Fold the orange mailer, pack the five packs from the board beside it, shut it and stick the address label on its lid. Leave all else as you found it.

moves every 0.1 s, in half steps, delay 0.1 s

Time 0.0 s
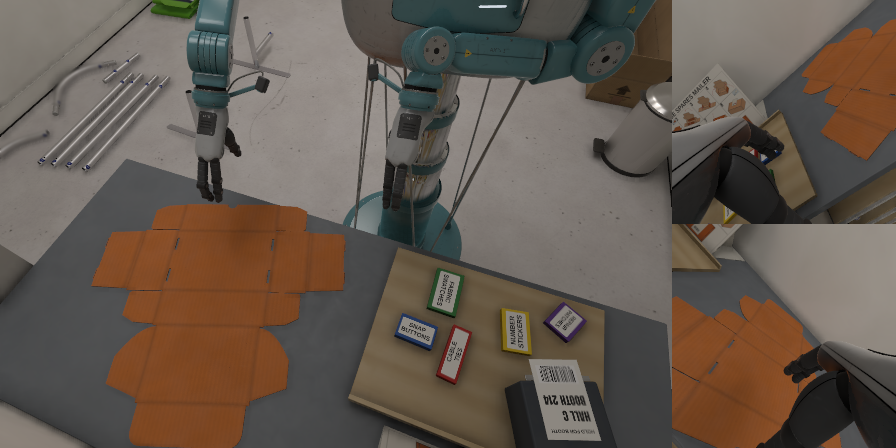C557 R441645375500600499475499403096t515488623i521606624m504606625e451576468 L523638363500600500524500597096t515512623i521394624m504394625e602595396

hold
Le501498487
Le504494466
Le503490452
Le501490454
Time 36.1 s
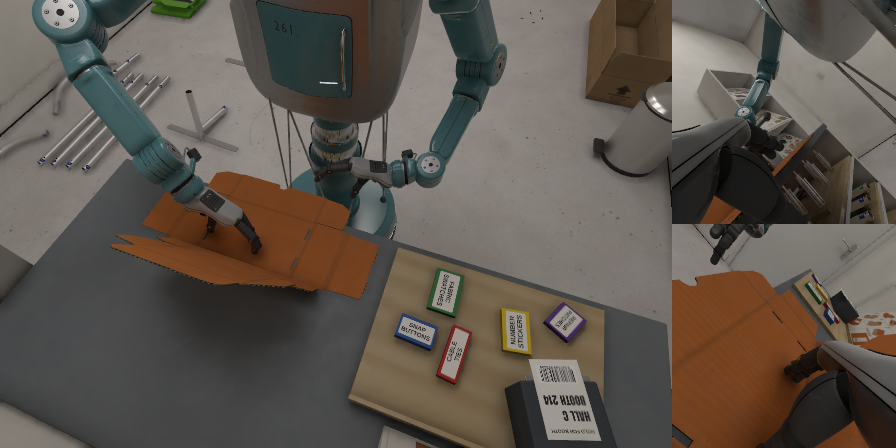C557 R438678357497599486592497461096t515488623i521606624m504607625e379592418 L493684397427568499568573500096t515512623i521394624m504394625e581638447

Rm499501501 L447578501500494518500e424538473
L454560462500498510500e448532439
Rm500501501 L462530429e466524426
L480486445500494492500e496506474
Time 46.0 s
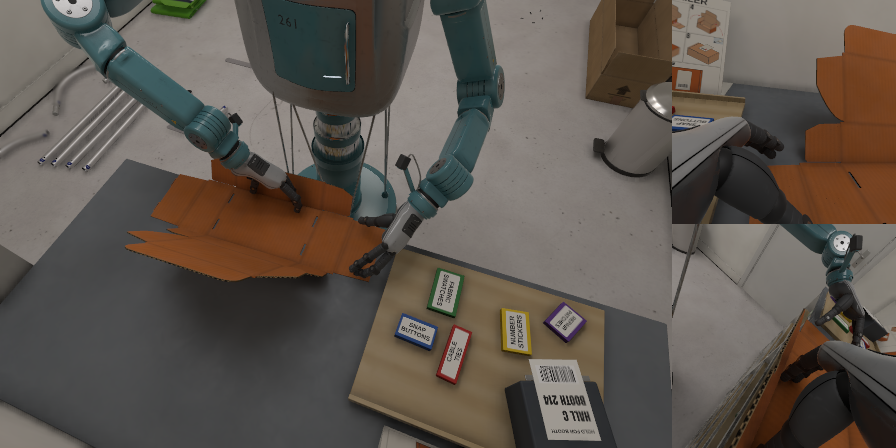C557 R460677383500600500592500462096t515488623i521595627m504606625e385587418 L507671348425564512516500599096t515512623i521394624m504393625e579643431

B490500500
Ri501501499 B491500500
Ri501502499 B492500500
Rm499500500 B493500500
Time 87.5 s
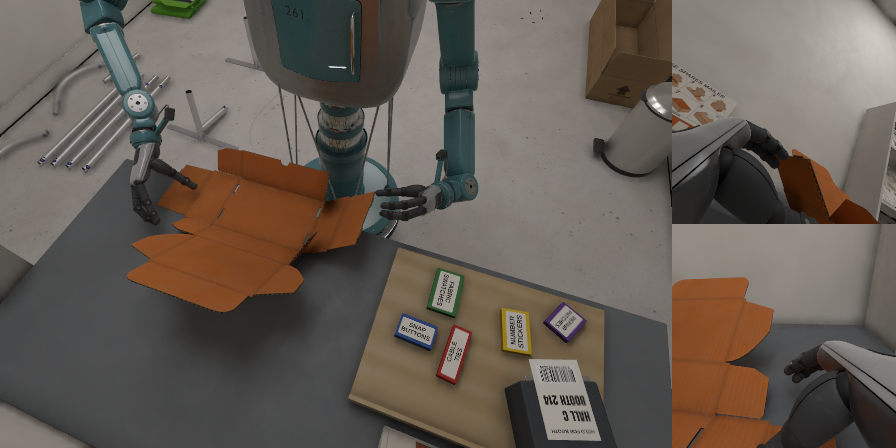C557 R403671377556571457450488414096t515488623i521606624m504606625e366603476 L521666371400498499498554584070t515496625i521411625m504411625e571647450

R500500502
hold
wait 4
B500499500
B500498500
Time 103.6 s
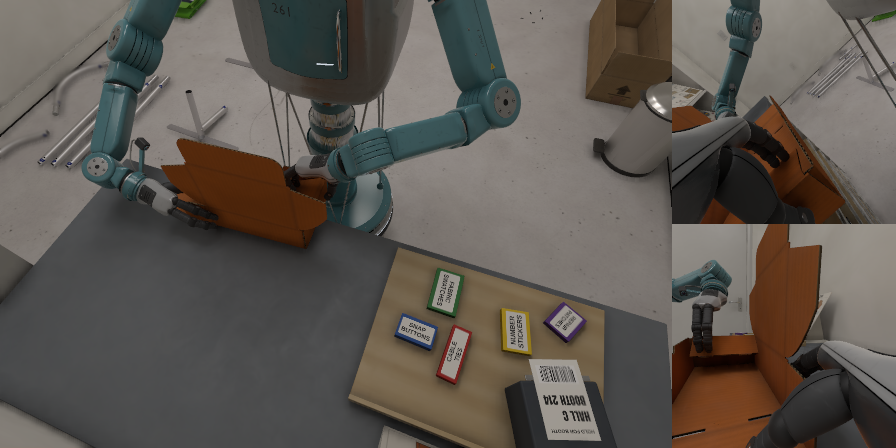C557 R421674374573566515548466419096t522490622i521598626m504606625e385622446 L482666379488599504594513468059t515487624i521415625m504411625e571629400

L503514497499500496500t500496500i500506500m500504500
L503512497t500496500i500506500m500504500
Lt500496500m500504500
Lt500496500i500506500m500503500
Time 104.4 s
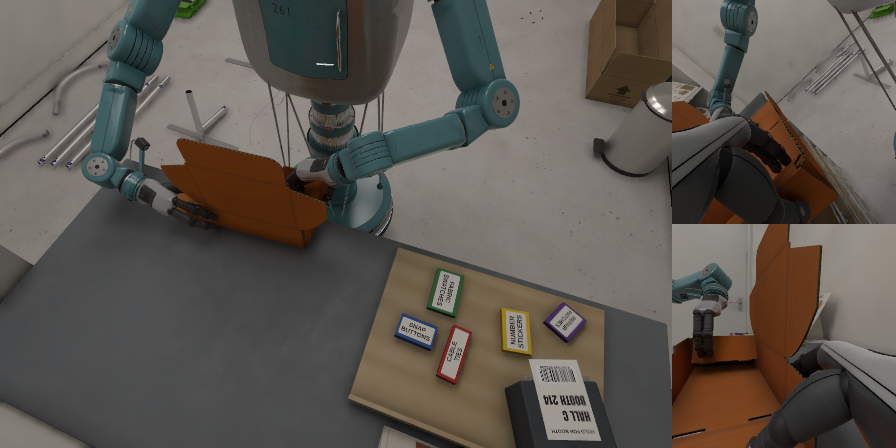C557 R421674374573566515548466419096t522490622i521598626m504606625e385622446 L483669379490599503594511467044t515480624i521422625m505420624e571629400

Ri501495501 L505510497t501495500i500505500
L505512497500500498500i500505500m500502500
L507510496500500498500t500497500i500506500
L509508496t500497500i500506500m500503500
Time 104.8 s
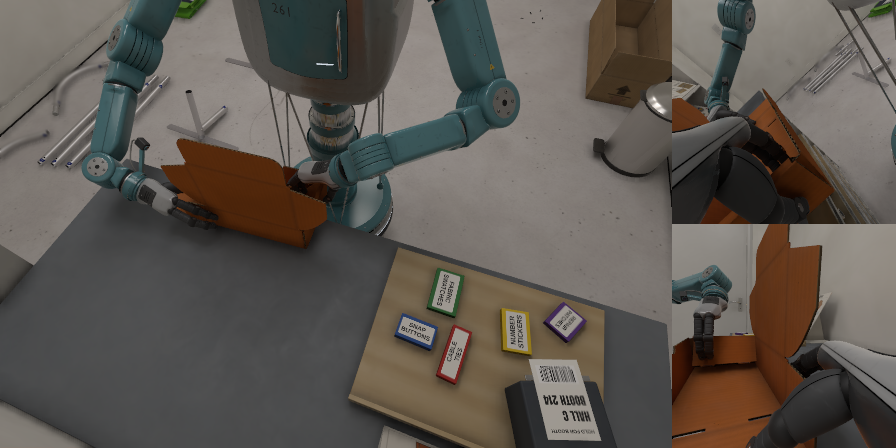C557 R421674374573566515548466419096t522490622i521599626m504606625e385622446 L484671379491600503594510467038t515477624i521424625m505422625e571629401

L509506496t500497499i500506499
Lt500497499i500506499m500503500
Lt500497500i500507499
Li500506499
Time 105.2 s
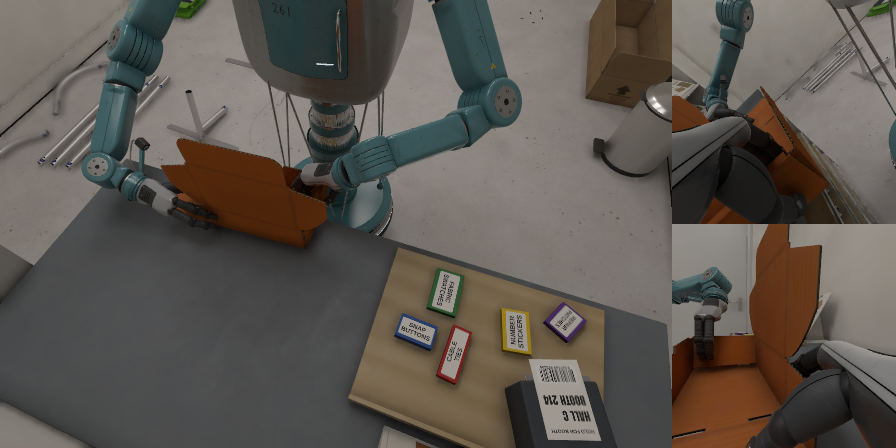C557 R421674374573566515548466419096t522490622i521599626m504606625e385622446 L485672378491600503594509467032t516473623i521426625m505425625e572629401

Lm500502500
Lt500498500i500506500m500502500
L503498497t500497499i500507499m500503499
Ri500494501 Lt500496499i500508499m500503500
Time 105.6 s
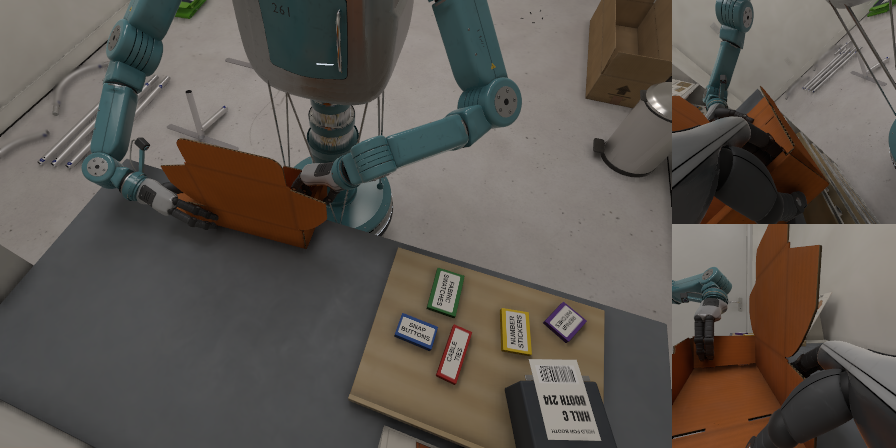C557 R421674374573566515548466419096t522490622i521599626m504606625e385622446 L485672378491600503594509467029t516471624i521428626m505427625e572629401

L505496497t500495499i500509499m500503500
L505496497t500495499i499509499m500503500
L503494497t500494499i499509498m500503499
L501492498t500494498i499510497m500504499
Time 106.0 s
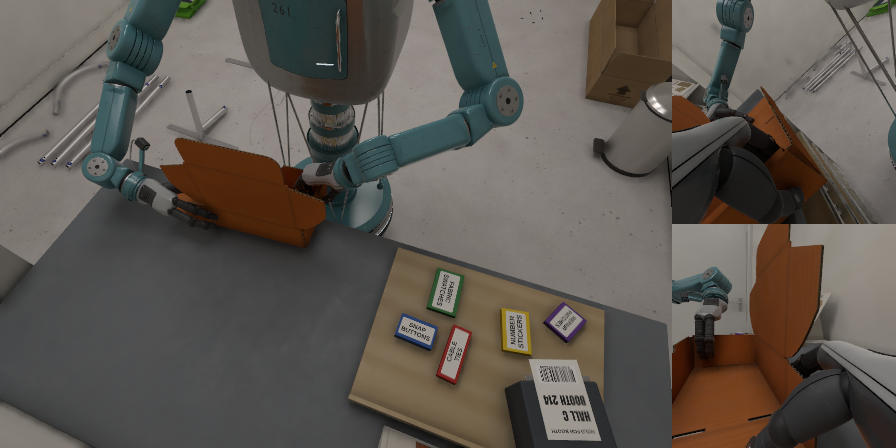C557 R421674374574566515548466419096t522490622i521598626m504606625e385622446 L486671378491600503594509467020t516466623i521431626m505430625e573629401

Ri501494501 L501492498t501493498i500511497m500504499
L501492498
L501490498t501493498i500510497m500503499
Ri500493501 L500490498t501492498i499510497m500503499
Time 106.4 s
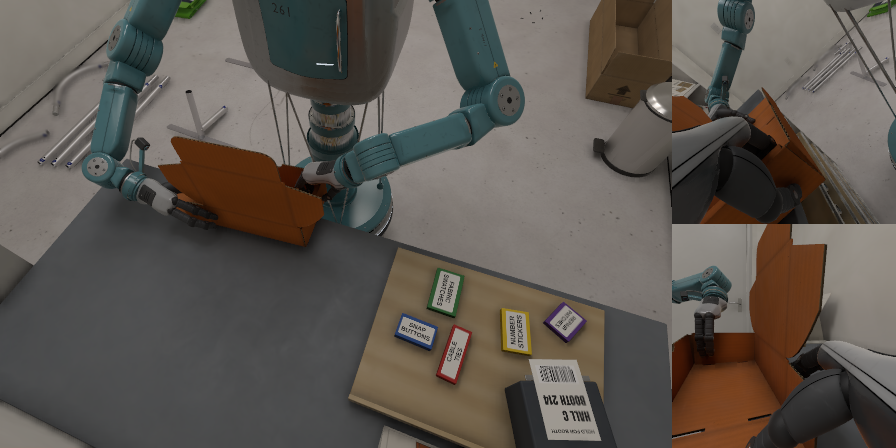C557 R421674374574566515547465419096t522490622i521598626m504606625e385622447 L486670378492600503594509467013t516463622i521435625m505434624e573628401

L500490498i499511497m500503499
Ri500493502 L502492500t500491497i499512497m500504499
Ri500492502 L502494500t501490496i500513496
Lt501489496i500514496m500505499
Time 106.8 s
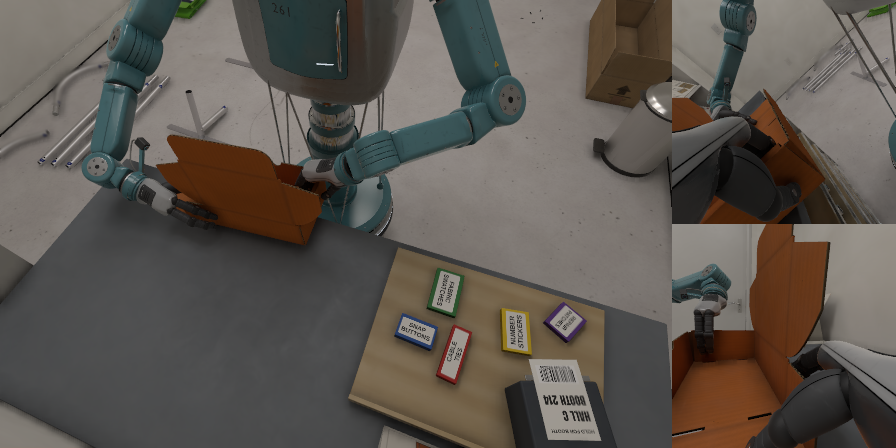C557 R421674374574566515547465419096t522490623i521598626m504606625e385622447 L486668378491600503594509467010t516461622i521436625m505435624e573628400

Ri500493501 Lt501488496
Lt501487495i499515495m500505499
Ri501494501 Lt501486495m500504499
Lt501485494i499513495m500504499
Ri501495501 L500498498t502484493i499514495m500504499
L498496499t502482492i499515494m500505498
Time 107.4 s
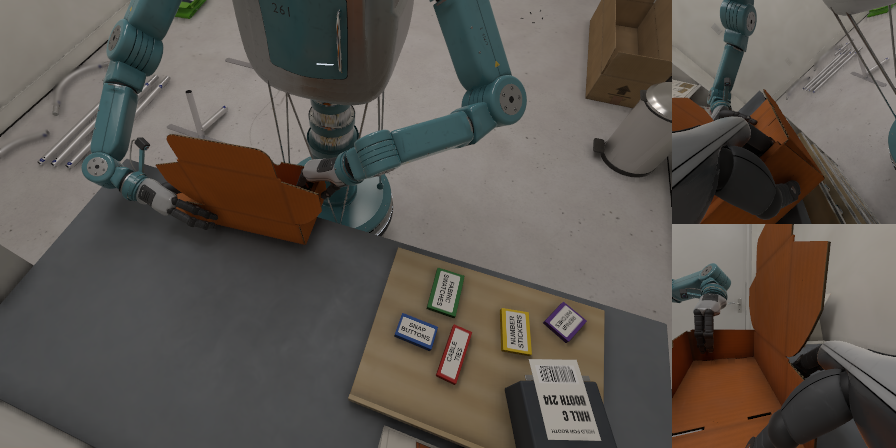C557 R421674374574566515547465419096t522490622i521597626m504606625e385622447 L487668378491600503594509468004t516459622i521440624m505439623e574628400

L498496499t502481492i499516494m500506498
L498496500i499517494
L500496500t502479490i499518493m500507497
L500496498t502477489i500519492
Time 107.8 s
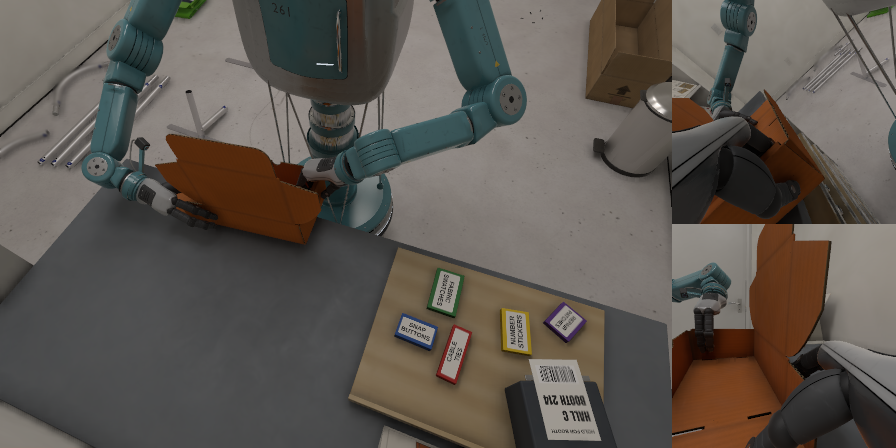C557 R421674374574566515547465419096t522490622i521597626m504606625e385622447 L486667378491600503594509467004t516459622i520440625m504440624e574627400

hold
Lt503476488i499520491m500508496
hold
Ri500495501 Lt503474487i498521491m500509496
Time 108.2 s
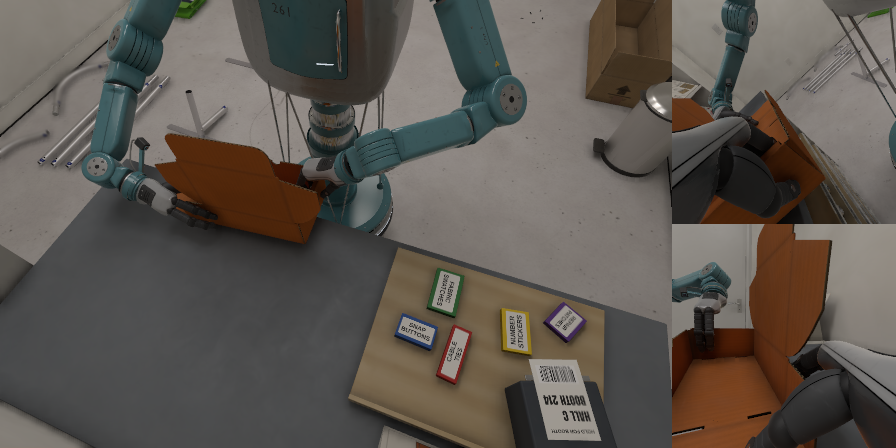C557 R421674374574566515547465419096t522490622i521597626m504606625e385622447 L486667378491600503594509468003t516459622i522441625m504440624e574627400

hold
Lt505472486i502523490m501510496
hold
Lt505471484i501524489
hold
Lt504469482i500525488m501511494
hold
Ri501495501
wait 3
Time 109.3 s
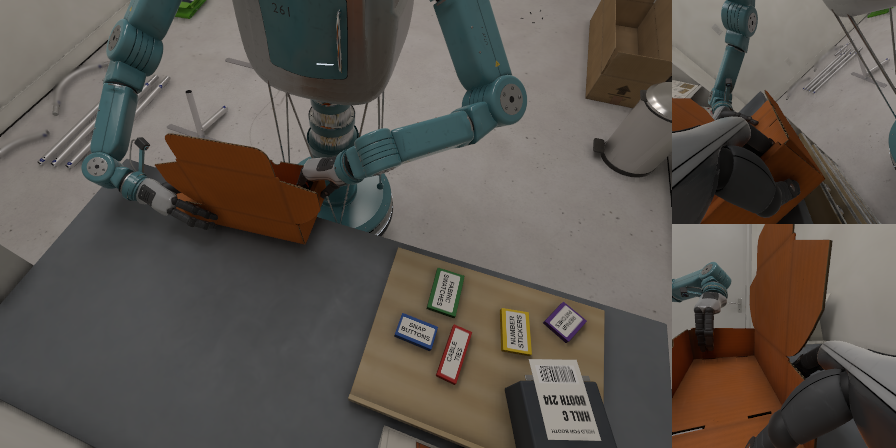C557 R421674374574566515547465419096t522491623i521598626m504606625e385622447 L487667378491600503594509467003t516458622i520441625m505440624e574627400

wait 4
Ri501496501
hold
hold
Lm500512494
Ri500496501
hold
hold
L498504500
L498508500
Ri501497500 L498510500
R501508506496500501500 L498510500
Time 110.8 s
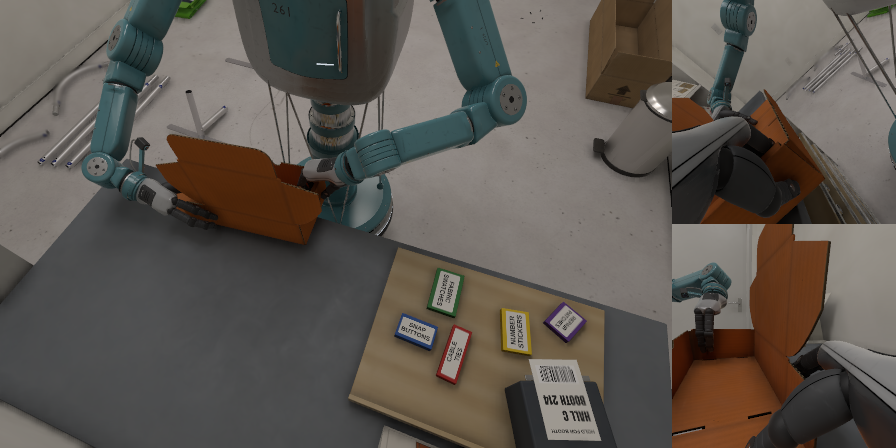C557 R421674374574566515547466419096t522491623i520598626m504606625e385622447 L487668378491600503594509468003t516458622i520441625m505440624e574628400

R491494506496510501500i501498500
R480484509498520499500
R467482510498528499500t495501500i501497501
R458484512498530499500t499498501i500504500e458496566
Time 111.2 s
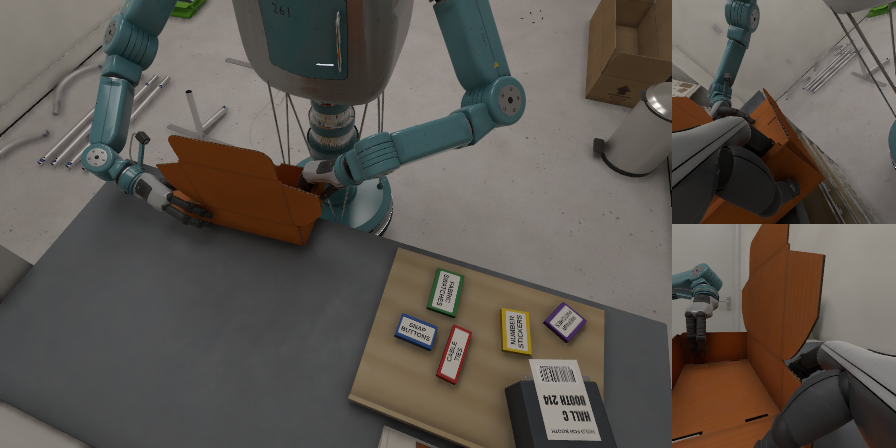C557 R418672375574566508539466415093t514493622i521596626m504606625e381623453 L486669378491600503594509467003t516458622i520441625m505440624e573628400

R441486519498520499500t501496501i500509498
R424486527t499496500i500509498
R416484529500502500500t500498499
R424482535t501499500
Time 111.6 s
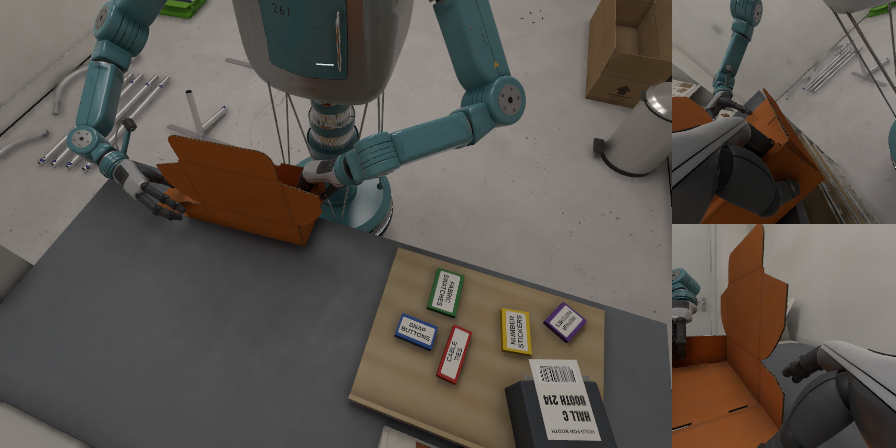C557 R405669379575566498529465411096t514489623i521604625m504606625e374621464 L486669378491600503594509467003t516458622i520441625m505440624e573628400

R455478552
R490478570
R515476581t501500500e464472591 L500500500
R524478574 Lm499513493
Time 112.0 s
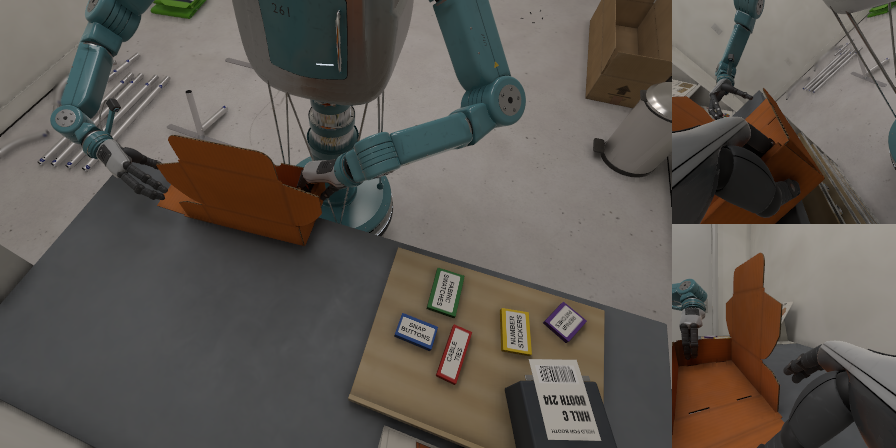C557 R398664393574567497528465411096t515488623i522606624m504606625e366616479 L486669378491600503594509467003t516458622i520441625m505440624e573628400

R517486545
R506496515
hold
hold
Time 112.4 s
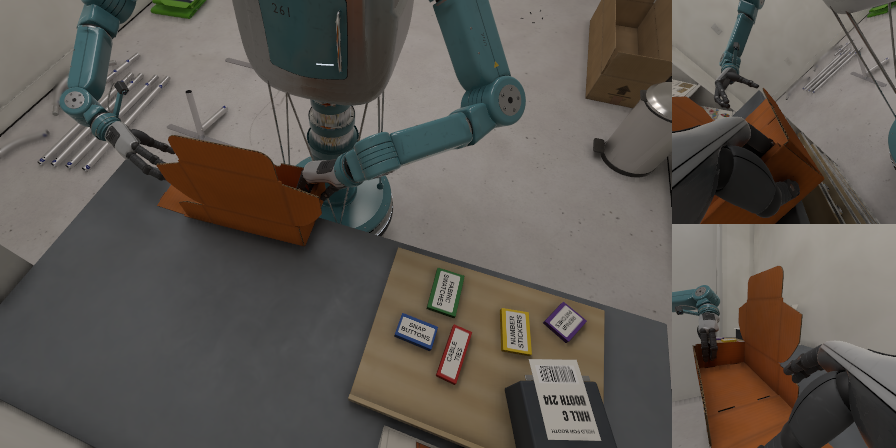C557 R400662399575567497528465411096t515488623i522606624m504606625e364613485 L486669378491600503594509467003t515458622i520441625m503440624e573628400

hold
hold
R500500500
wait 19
Lt504470483i499524489
hold
hold
Lt503469483i497523490m502513493
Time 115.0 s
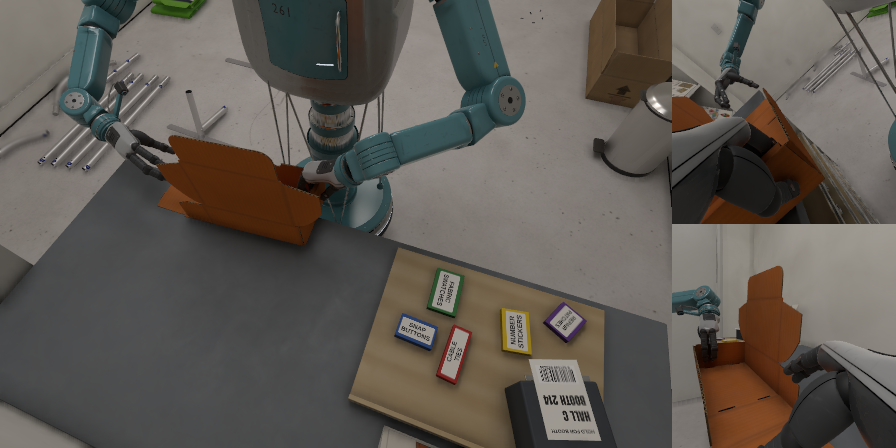C557 R400662399575566498528465411096t515488623i522606624m504606625e364613485 L486669378491600503594509467003t516459622i523441625m503441623e573628400

hold
hold
Li501524488
hold
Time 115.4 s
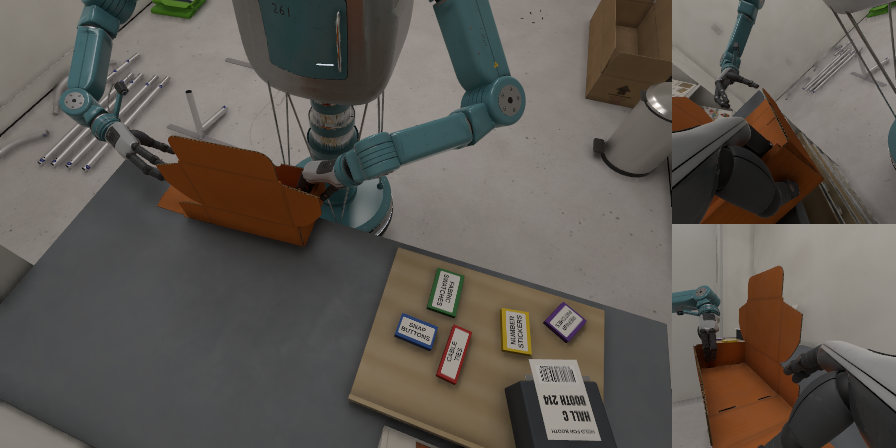C557 R400662399575566498528465411096t515488623i522606624m504606625e364613485 L486669378491600503594509467003t514458622i517441625m504440623e573628400

hold
Li497522489
hold
Lt503468482i495520490m500514492
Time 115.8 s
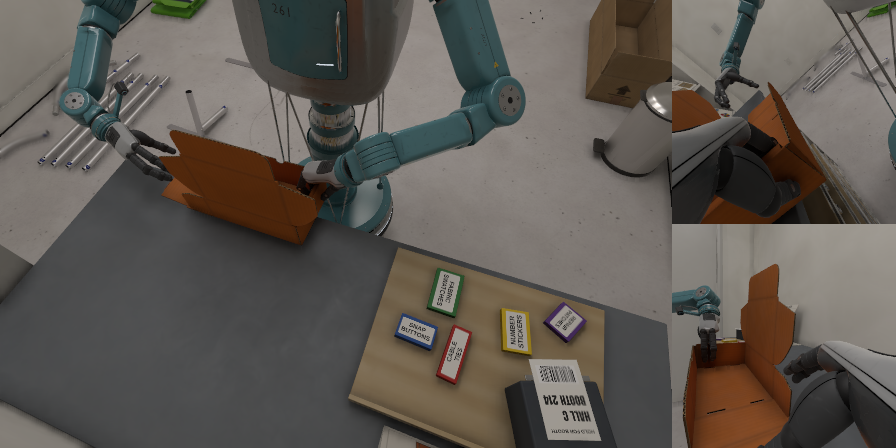C557 R400662399575566498528465411096t515488623i522606624m504606625e364613485 L486669378491600503594509468003t516459622i524442625m505440623e573628400

Li494518492
hold
hold
Lt508468482m501517491
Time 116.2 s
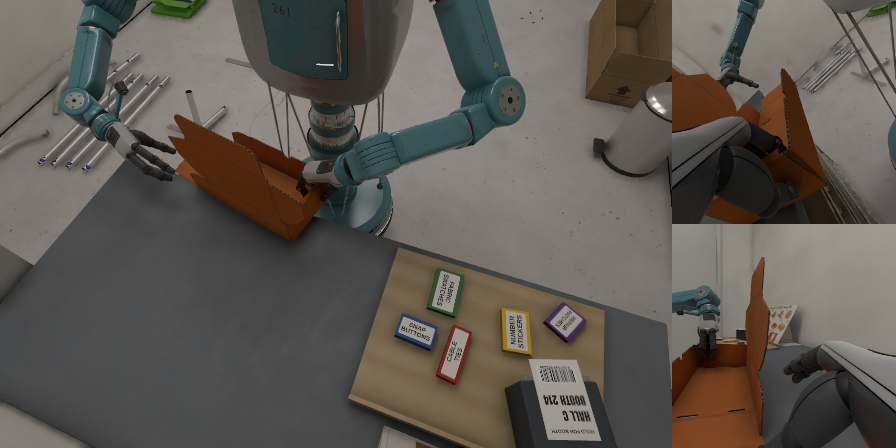C557 R400662399575566498528465411096t515488623i522606624m504606625e364613485 L486669378492600503594509467003t512459622i526444624m504438624e573628400

hold
Li494518491
hold
hold
R514488497488496509500t500505501i500496501m500498500 L500502500t508468481i492518491
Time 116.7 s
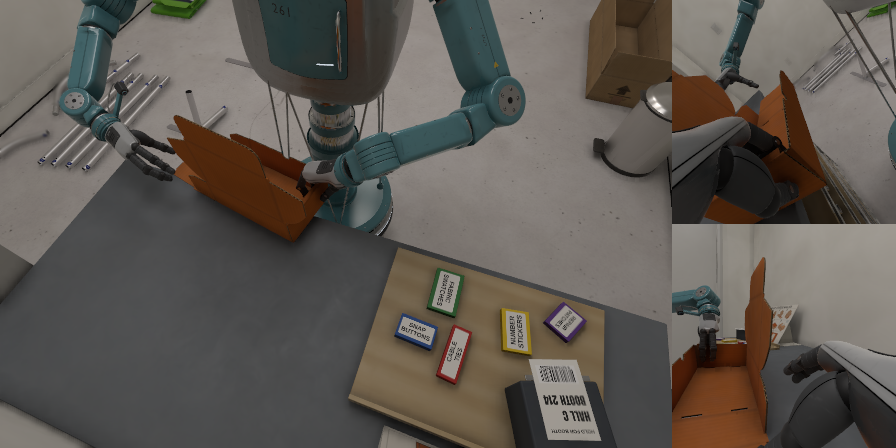C557 R400662399575566498528465411096t515488623i522606624m504606625e364613485 L486669378492600503594509467002t513459622i527444624m505439624e573628400

R530478495478492518500t500511501i500490501m500493500 L500506500
R536474495473490523500t500516501i500485501m500488500 L500508500
R534472494473490523500t500514500i500488500m500487500 L500506500t509467481i490518491
R533472492473490523500t500513500i500489500m500488500 L500506500
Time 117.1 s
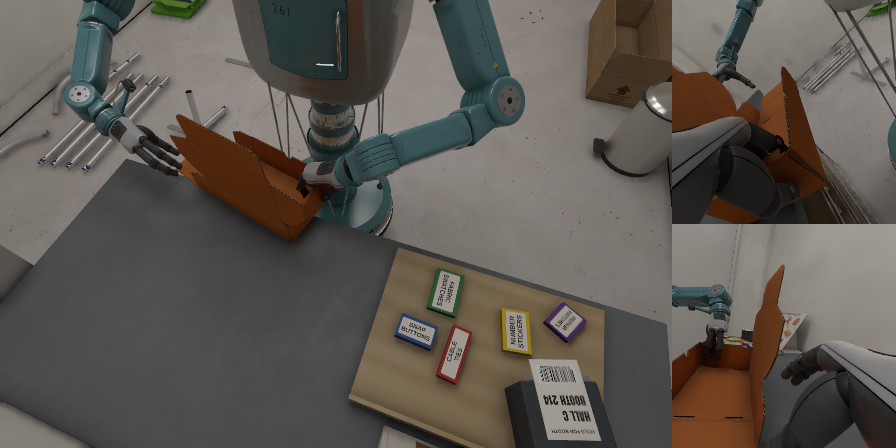C557 R405659398568573492537457418083t515499624i521595626m504599625e363612487 L486670378492600503594509467002t514460622i529446624m505439624e573628401

R534474494473490523500t500513500i500489500m500488500 L500506500
R534474496472490521500t500512500i500488500m500488500
R534474496472490521500t500505500i500490500m500488500e494488501 Lt512467481i499519491
R535476493473490523500t500503500i500495500m500495500 L500500500500498500500
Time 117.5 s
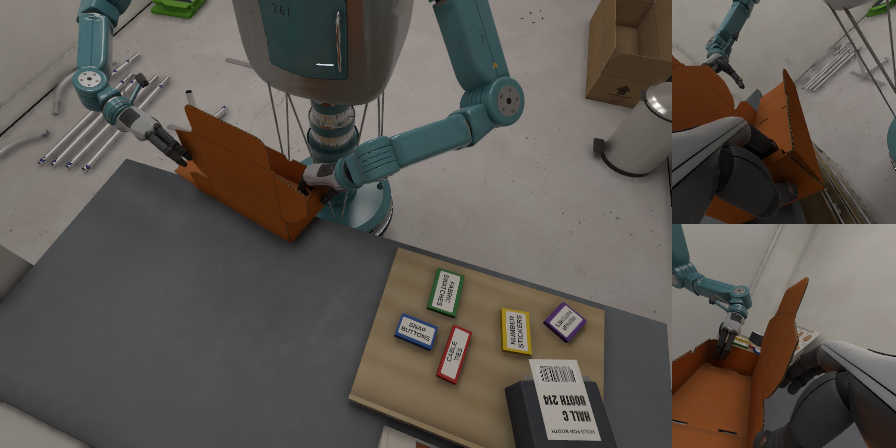C557 R411653396555581480550449431052t515515624i521580626m504583625e362610489 L486671378491600503594509467003t512459622i521444625m504439624e573629401

R539476491475488523500t500502500i500498500m500495500
R553480483478486518500t500499500i500499500m500499500 Lt514467481i503518492
R569486471483484514500t500508499i500494499m500496499
R581492462488482511500t501518496i500488497m500493498 Lt514466480m500517491
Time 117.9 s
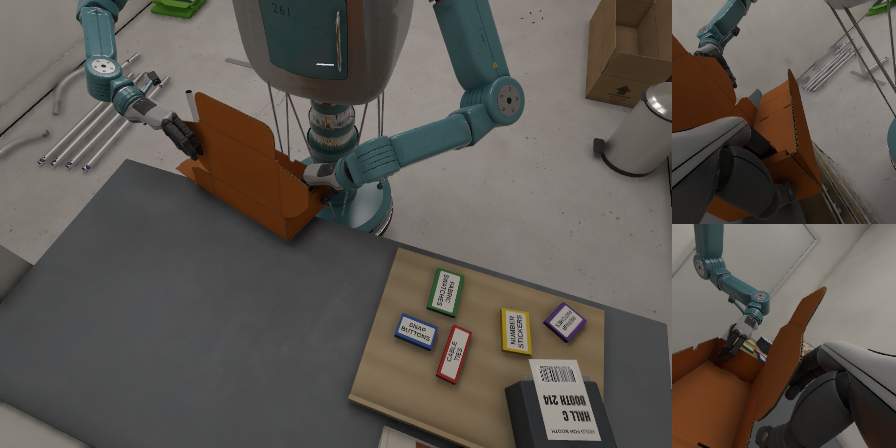C557 R420648393545584469564446446042t515517624i521574625m504576625e362609486 L486671378491600503594509467003t511460622i520444624m505439623e573628401

R588496456494480508500t501519497e523522418 Lt513466480i495518491
R592500453497480505500t500495501i501509501m500501501e530522410
R591500451497480505500i501516504m500504502e537520409
R593502453497480505500i501517503e544518409
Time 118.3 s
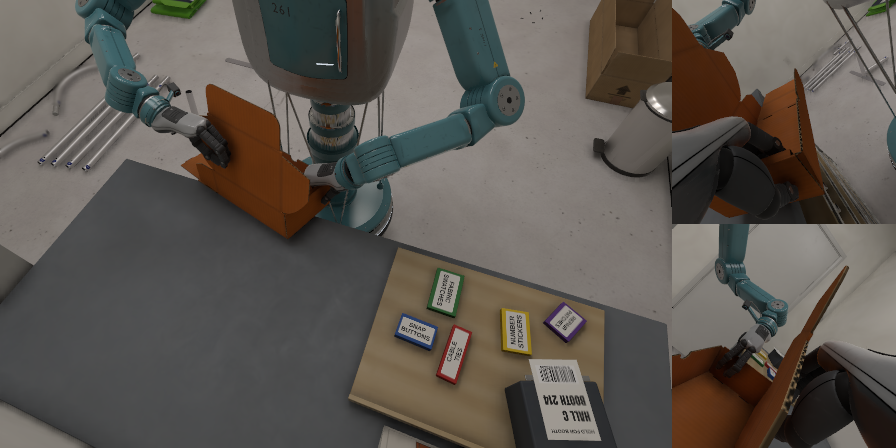C557 R438647384544585470574447459020t516532622i521563623m504570624e366614470 L487672378492600503594509467003t512460622i526447624m503439623e573628401

R593502453497480505500i501512502 Lt515465480
R596504454497482505500i501510501
R596506456497482505500t500499500
R597512458499486504500 Lt515464479i493518490
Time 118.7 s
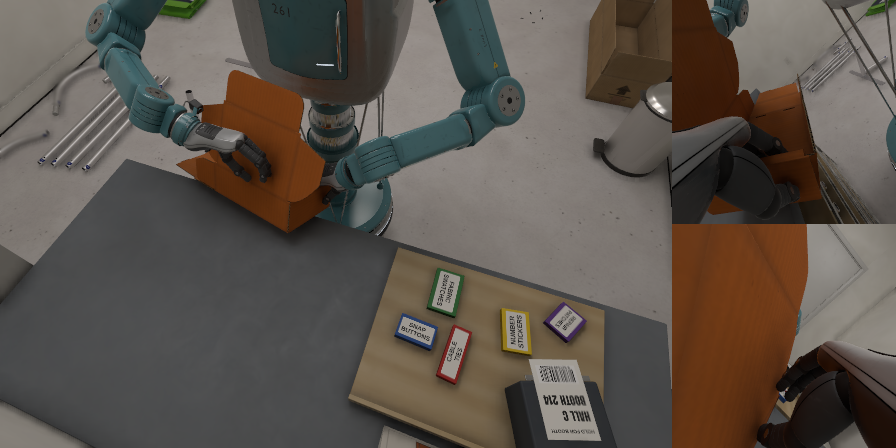C557 R457646373545585473581449471041t515520624i520578626m504574625e377617451 L487672378492600503594509467003t513461623i526446624m503440622e574629401

R599520459i502502500e572504433
R600528461502496501500t506502501i502500500 Lt504463479i494520489m502508498
R592530465t509503501i501498500
R566528482500500498500t511505501i501497500
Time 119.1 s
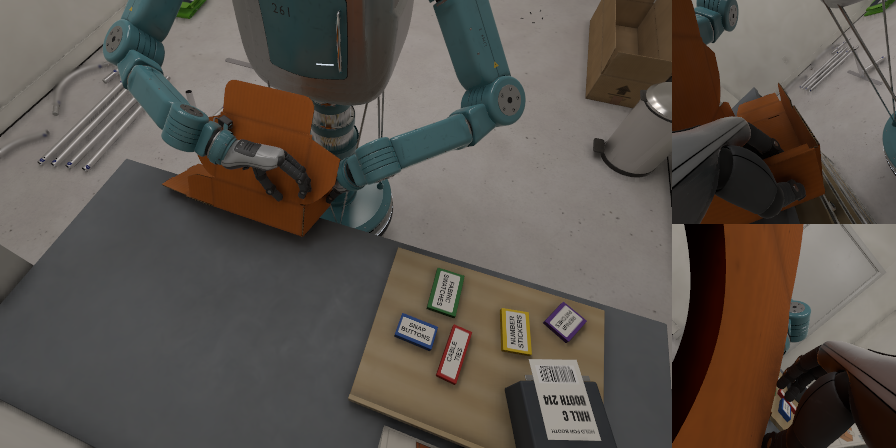C557 R476647363544587475584451477047t508515624i521580626m504574625e392617436 L488673378493600503594508467004t519463624i522446624m503443622e574629402

Rt512506501
Rt513508501i501498500
Rt514509500i501498500
R510520506501504494500t515510500
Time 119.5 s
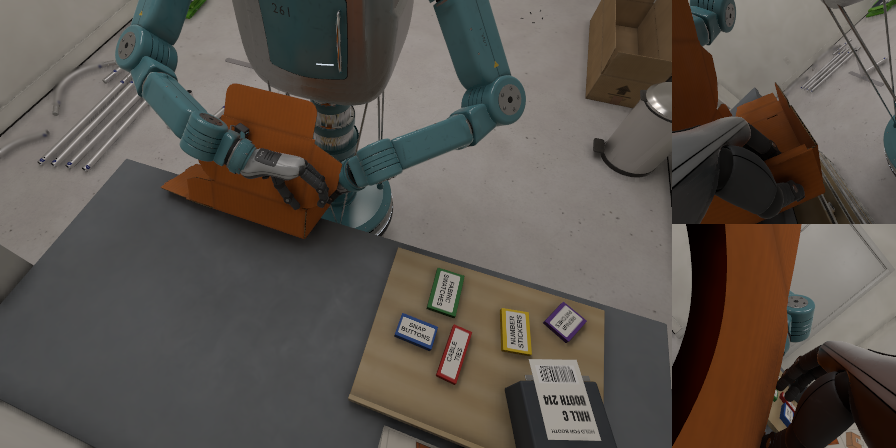C557 R483648360543587476585452478046t509514624i522577626m504574625e399617431 L488674379492600504594509468004t518463624i520446624m505444623e574629402

R502508493504504493500t516512499i500498499
R490496478508504490500t516512499i500497499
R474486469512504489500t515512499i499498500
R458482469514504488500t511509498i499500500 Li500521488
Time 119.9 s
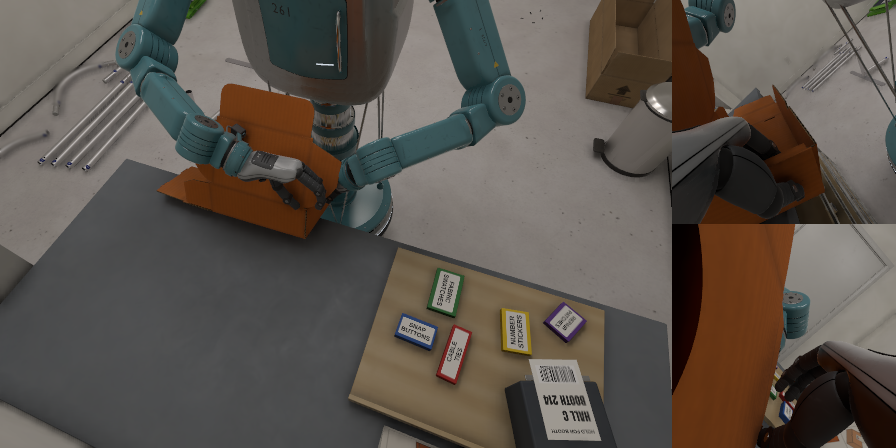C557 R481647357543588479585453477040t516519625i522574625m504574625e400615429 L487673378491600503594509468003t518463624i520445624m505444623e574629402

R434482475514504488500
R415486481514504490500t495497500
R409488489515502494500t490493501e472480503
R410490495514500497500t490493501e471478501
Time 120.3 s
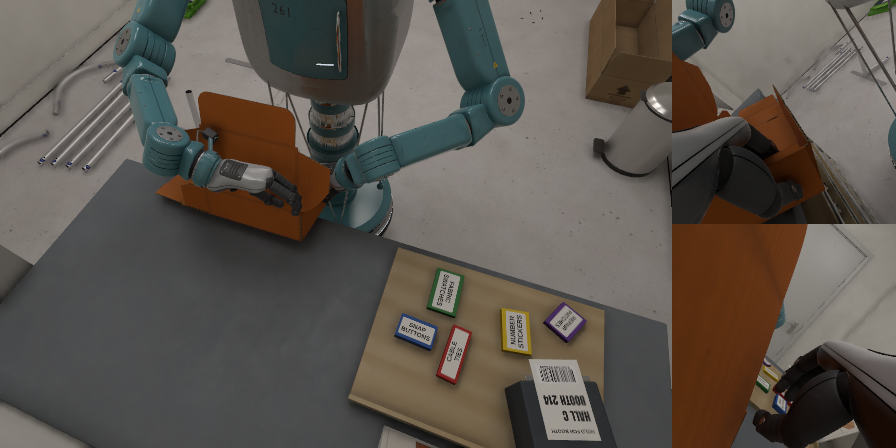C557 R469643352549587488581450470032t525527623i521574625m504574625e399613428 L486671378491600503594509468003t516462623i520444624m505443623e573629401

R411494505510500500500t494495501e465484510 Lt505465480m500509495
R414498519e458492523
R413498525503500503500
R416500529503498505500
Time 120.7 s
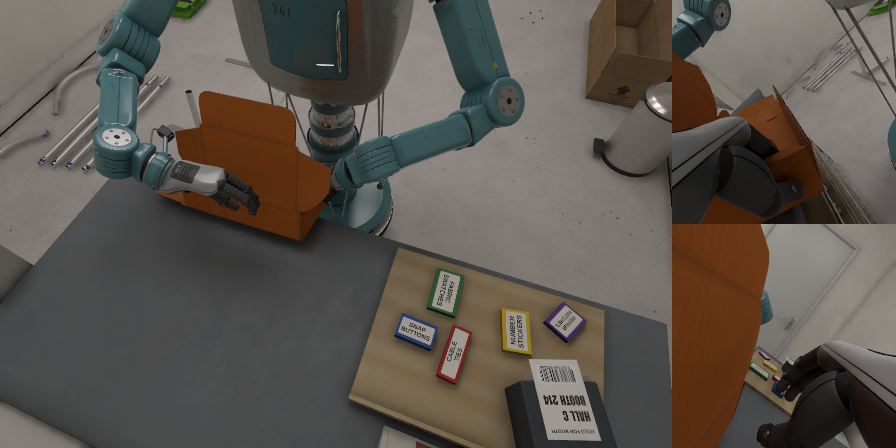C557 R450642354549587495581452466040t515519624i521574625m504574625e391610431 L486671378491600503594509468003t517462623i520444624m504443623e573629401

R416502529503498505500
R416502529503500505500
R417502530503500505500
R419502530503498505500e465484525
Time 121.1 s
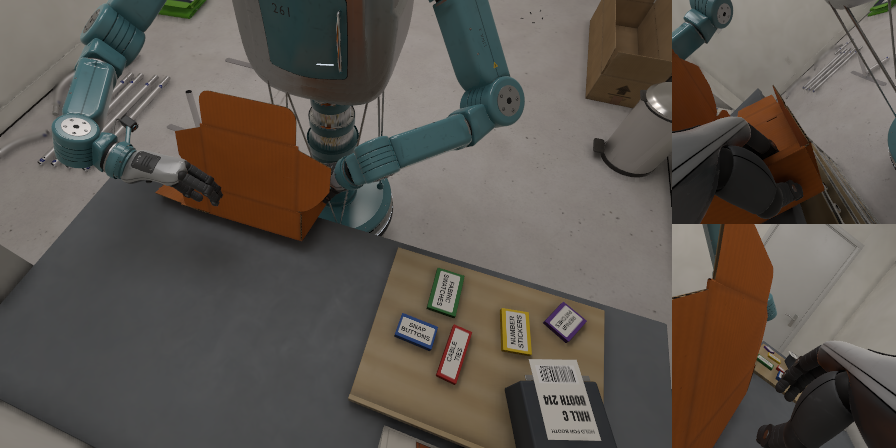C557 R432642360546589496583456466040t515519625i521574625m504574625e383608437 L486671378491600503594509468003t517462623i520444624m504443623e573629401

R419506532502498508500
R420508534500498510500
R421512538501498512500
R423514537501500514500
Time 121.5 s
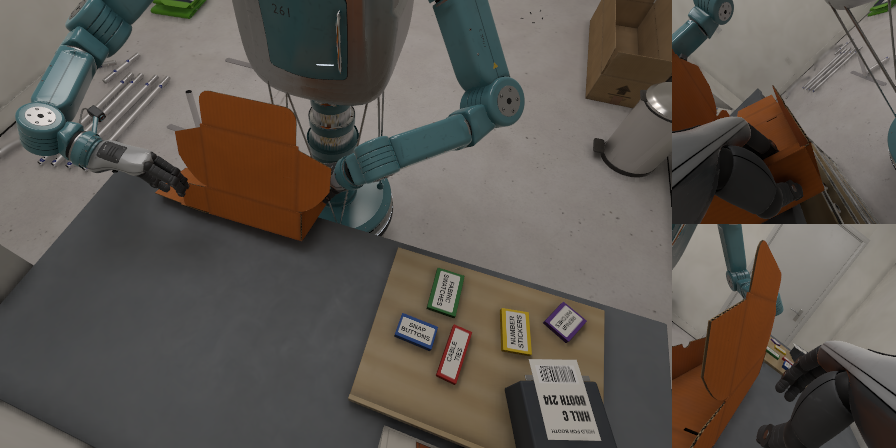C557 R414643366541591498585461466040t515519625i521574625m504574625e375606443 L486671378492600503594509468003t517462623i520444624m504443623e573629401

R423514537501500514500
R423514537499498513500
R423514537499498513500e476482527
R428512536501498512500
